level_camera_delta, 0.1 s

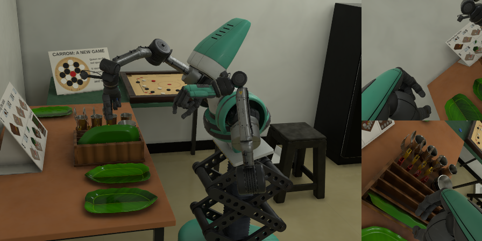R -271 608 1578, 11 94 -32, -18 34 92, 18, tips 15 30 124, 24 63 125, 6 63 125, -10 40 66, -22 39 59. L 17 466 1274, -48 88 -3, 88 48 8, 8, tips 15 -30 125, 15 -63 126, 7 -44 74, -10 -40 66, -21 -39 59. Base. Camera 816, 2 36 93, 100 -4 0

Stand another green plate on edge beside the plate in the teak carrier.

R500497499499498501501t500499500i500502500m500502500r500500500l500500500 L500500500500500500501t500500500i500499500m500500500r500500500l500500500 B500500500
